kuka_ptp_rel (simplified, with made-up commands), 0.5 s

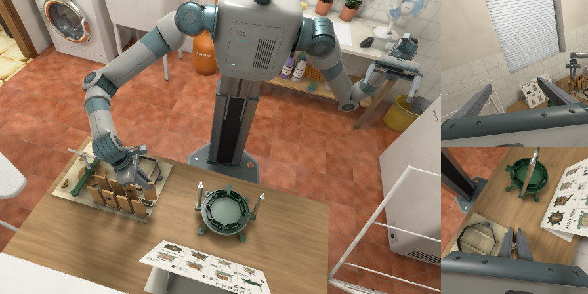R joints 35 52 -35 99 -99 92 -67, 550 -335 208, -5 37 -93, 99 13 0, 11. L joints -11 37 85 143 -65 82 -16, 322 432 605, 87 -48 -7, -49 -86 -16, 128. Torso joints 882. Base. Camera 1039 -125 1148, -60 4 -80, -7 99 11

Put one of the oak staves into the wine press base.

R: PTP_REL {A1 12.79, A2 -6.98, A3 -9.00, A4 -4.99, A5 3.28, A6 8.96, A7 -13.37}
R: GRIP(0.0)
L: PTP_REL {A1 -0.01, A2 0.04, A3 0.10, A4 0.02, A5 0.07, A6 0.00, A7 0.06}
